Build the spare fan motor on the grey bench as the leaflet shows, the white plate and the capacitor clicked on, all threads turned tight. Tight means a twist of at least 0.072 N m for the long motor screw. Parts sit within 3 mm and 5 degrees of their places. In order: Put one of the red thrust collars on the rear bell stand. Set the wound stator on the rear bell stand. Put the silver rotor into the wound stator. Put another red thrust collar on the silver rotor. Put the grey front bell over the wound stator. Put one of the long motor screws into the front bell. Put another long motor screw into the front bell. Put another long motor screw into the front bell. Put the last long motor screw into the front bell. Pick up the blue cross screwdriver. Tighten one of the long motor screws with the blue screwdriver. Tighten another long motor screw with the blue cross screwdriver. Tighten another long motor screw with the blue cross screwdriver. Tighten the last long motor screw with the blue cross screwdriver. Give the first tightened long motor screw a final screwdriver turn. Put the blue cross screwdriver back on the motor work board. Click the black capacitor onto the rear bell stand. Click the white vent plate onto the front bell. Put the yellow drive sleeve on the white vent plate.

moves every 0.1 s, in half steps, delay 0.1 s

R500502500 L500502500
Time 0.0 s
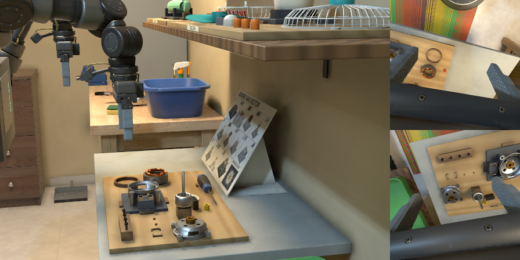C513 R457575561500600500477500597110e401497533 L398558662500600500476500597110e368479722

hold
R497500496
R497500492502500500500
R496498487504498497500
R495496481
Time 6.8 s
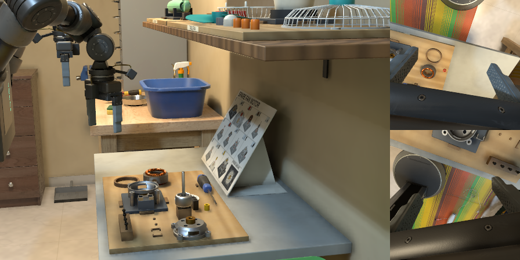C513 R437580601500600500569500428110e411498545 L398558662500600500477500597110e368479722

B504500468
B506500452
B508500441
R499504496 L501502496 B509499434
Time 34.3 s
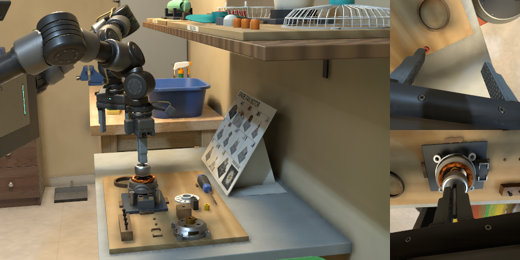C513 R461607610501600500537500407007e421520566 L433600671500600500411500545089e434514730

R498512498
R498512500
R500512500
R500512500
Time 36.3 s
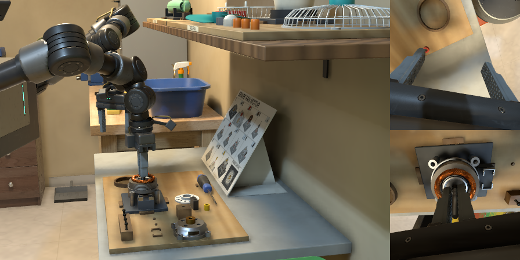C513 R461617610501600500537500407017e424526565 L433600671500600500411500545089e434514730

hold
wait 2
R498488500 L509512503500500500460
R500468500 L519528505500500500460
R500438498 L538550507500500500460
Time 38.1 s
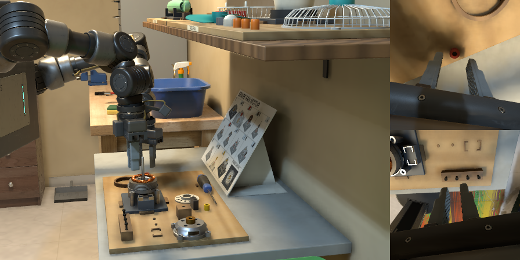C513 R460599565501600501537500407017e408514536 L457630676500600500411500546038e444538731

R495506395498500500500e468494459
R496504419
R498502445
R499502474
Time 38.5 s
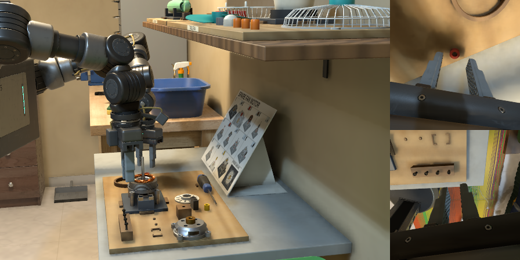C513 R459599546500600500537500407017e402515527 L457630676500600500411500546038e444538731

hold
R500502500
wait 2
L500508500
L500518500e501498494
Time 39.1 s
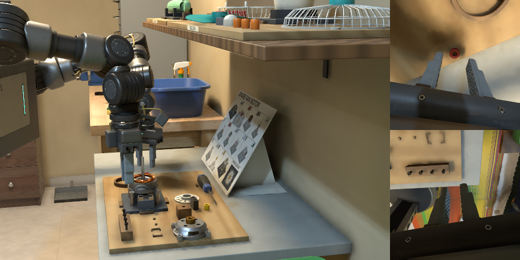C513 R460599543500600500537500407017e401515525 L457630676500600500411500546038e444538731

L500530500
L502536500
L500534500
L500524500
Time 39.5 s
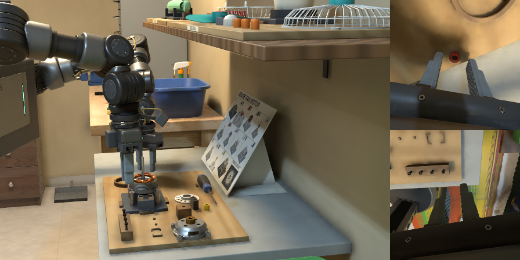C513 R460599544500600500537500407017e401515525 L457635676500600500411500546038e445540730

L500514500
hold
hold
L500502500500500500469
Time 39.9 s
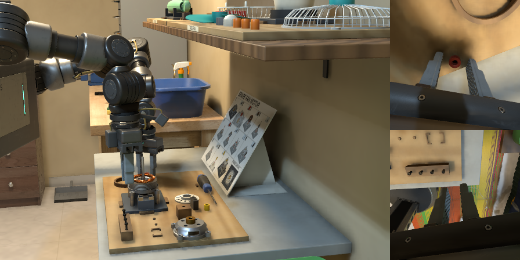C513 R460599544500600500537500407017e401515525 L457638676500600500411500546038e445542729

hold
hold
hold
hold
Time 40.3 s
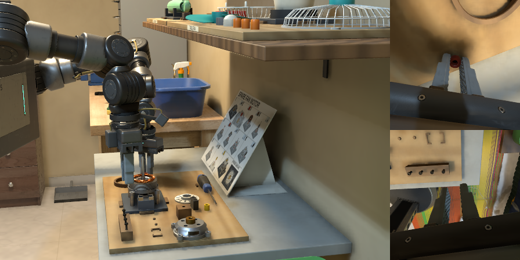C513 R460599544500600500537500407017e401515525 L457638676500600500411500546017e445542729

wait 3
L503484493
L505466483
L515442457
L521430435
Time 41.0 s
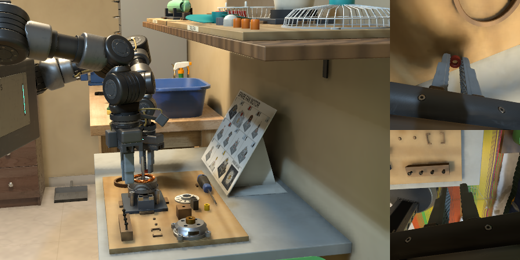C513 R460599544500600500537500407017e401515525 L458633674500600500411500546017e445540729

L526422418
L527420412
L529420410e483430407
L528424408e474426401
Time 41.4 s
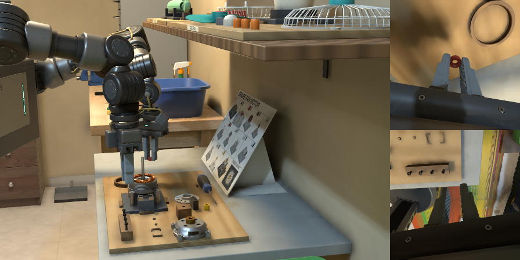C513 R460599543500600500537500407017e401515525 L463618658500600500411500546017e445531716

L522432405
L511444401
L495460391
L483476385
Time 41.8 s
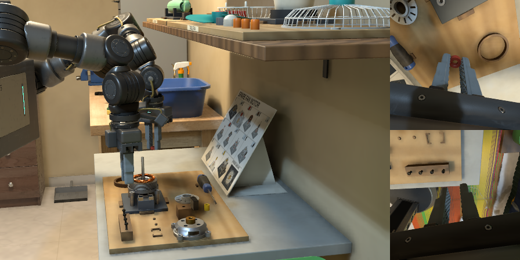C513 R459599543500600500537500407017e401515525 L467604639500600500411500546017e441521696

L477484380
L475484385
L480488410
L487492437
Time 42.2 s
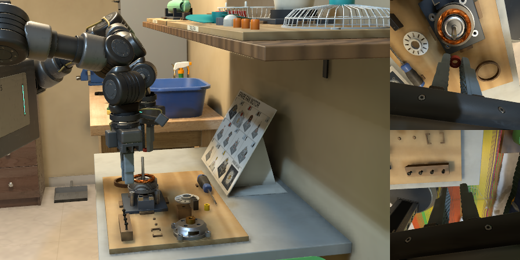C513 R460599543500600500537500407017e401515525 L462600616500600500411500546017e435520674

L494498469
hold
hold
hold
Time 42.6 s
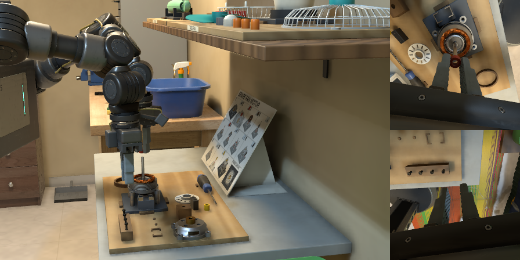C513 R460599544500600500537500407017e401515525 L461600610500600500411500546017e431521665

hold
L500504500
L500508502500498500500
L500512502
L498514502
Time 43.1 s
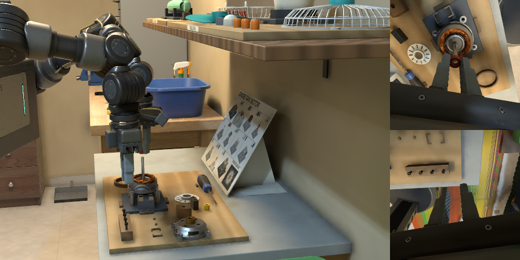C513 R460599544500600500537500407017e401515525 L461600610500600500411500545017e432521665

L498514500
L500514500
L500514500
L500514502
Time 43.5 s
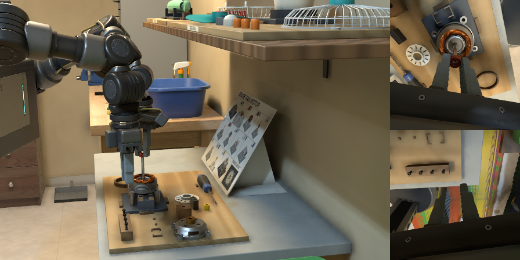C513 R460599544500600500537500407017e401515525 L461603610500600500411500545017e433523665

L498514502
L498514502
L500514500
L500512500
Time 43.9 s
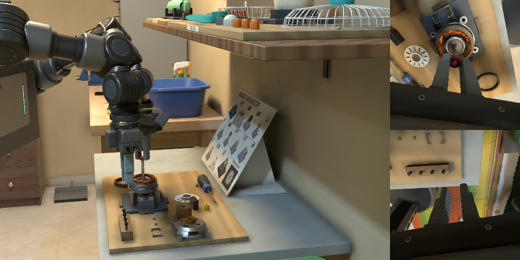C513 R460599544500600500537500407017e401515525 L461605610500600500411500545017e433524666

L500512500
L498514500
L500514500
L500514500
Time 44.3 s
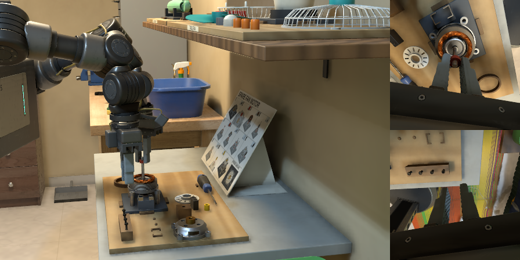C513 R460599544500600500537500407017e401515525 L461607610500600500411500545017e434525666

L500514500
L500514500
L500514500
L500512500
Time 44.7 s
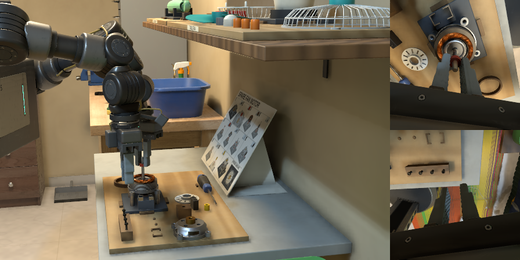C513 R460599544500600500537500407017e401515525 L461610610500600500411500545017e435527666

L498514500
L498514502
L500514502
L500514500
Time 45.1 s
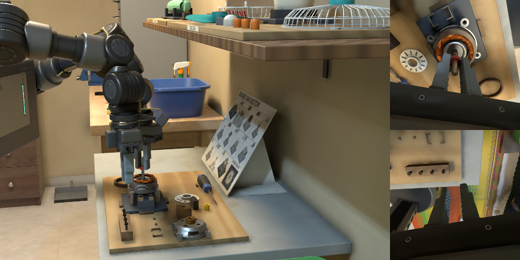C513 R460599544500600500537500407017e401515525 L461612610500600500411500545017e435528666

L500514500
L500514500
L500512500
L500512500
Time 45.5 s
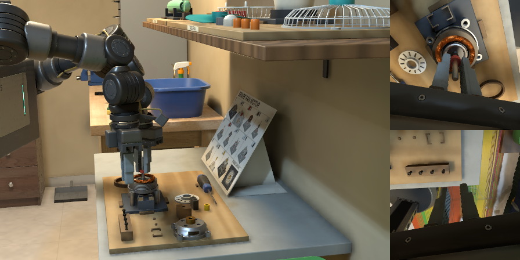C513 R460599543500600500537500407017e401515525 L461614610500600500411500545017e436530665

L498514500
L498514500
L500514500
L500514502
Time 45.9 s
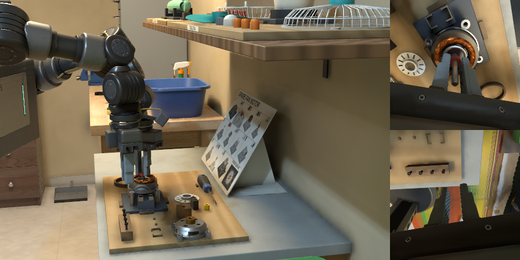C513 R460599544500600500537500407017e401515525 L461616610500600500411500545017e436531665

L500512502
hold
L500504500
hold
hold
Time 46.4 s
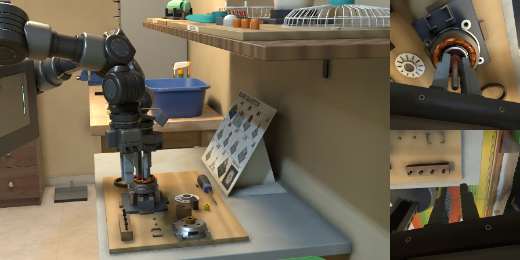C513 R459599544500600500537500407017e401515525 L461618610500600500411500545017e437532666

L500504500500500500510
hold
hold
hold
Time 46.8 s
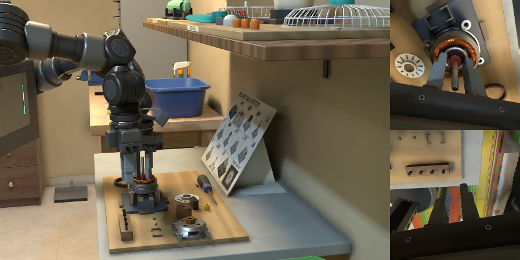C513 R460599544500600500537500407017e401515525 L461618610500600500411500545027e437532665

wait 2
L500486500
L500466500
L500434500
L498416500
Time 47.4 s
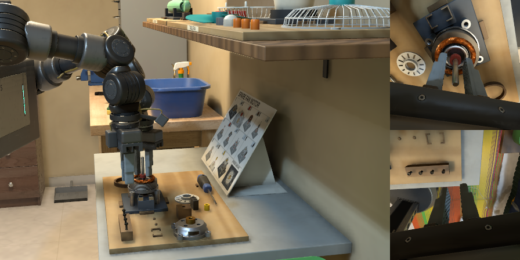C513 R460599544500600500537500407017e401515525 L461615610500600500411500545027e436530665

L498420500
L498446500
L500474502
hold
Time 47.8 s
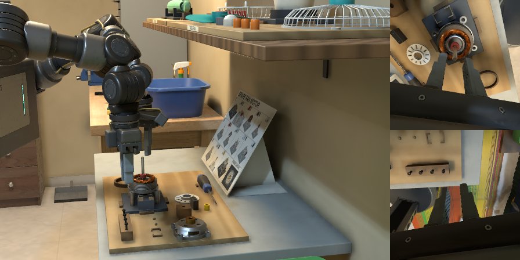C513 R459599544500600500537500407017e401515525 L461600610500600500411500545027e432521666

hold
hold
hold
L498502500
L494502501 B502500500
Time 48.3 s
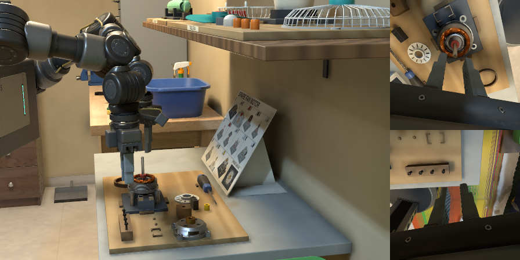C513 R460599544500600500537500407017e401515525 L461599610500600500411500545027e432521665

L490502502 B505500500
L486502502 B507500500
L484504503 B509500500
L478502504 B510500500
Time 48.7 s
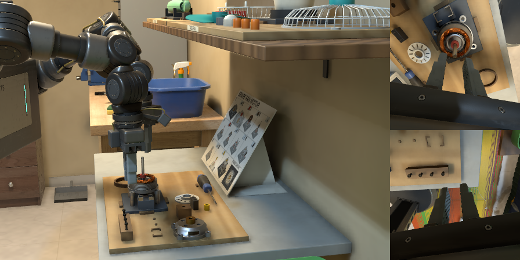C513 R462599543500600500537500407017e403515525 L461599610500600500411500545027e433520666

L474502505 B512500500
L470502505 B514500500
L470502505 B515500500
L469504506 B515500499
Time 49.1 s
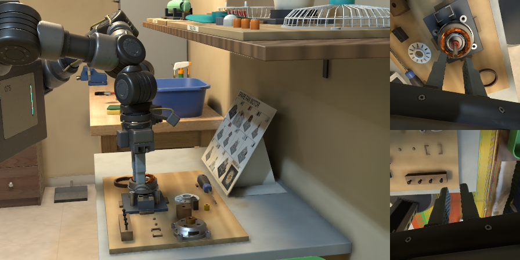C513 R467599543500600500537500407017e408515524 L461599610500600500411500545027e439519668

L467502506 B516500499
L465502506 B516500500
L467502506 B515500500
L469502506 B515500500
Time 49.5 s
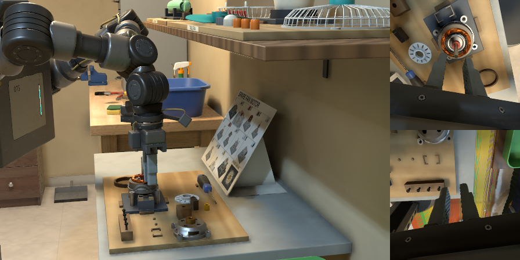C513 R474599541500600500537500407017e415515523 L462599610500600500411500545027e447518670

L470502505 B514500500
L474502505 B512500500
L476502504 B510500500
L478500504 B509500500
